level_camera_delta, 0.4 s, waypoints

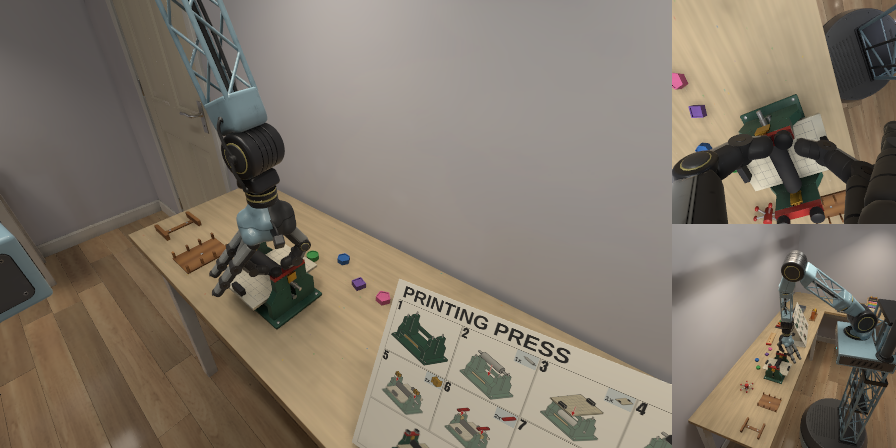R -151 496 558, 0 100 0, -93 0 -37, 24, tips 0 -25 158, 30 124 157, 0 23 160, -30 124 157. Base. Camera 640, -2 56 83, 100 3 0

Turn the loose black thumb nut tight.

R501500498499424501501t500500500i500499501m500500500r500499501
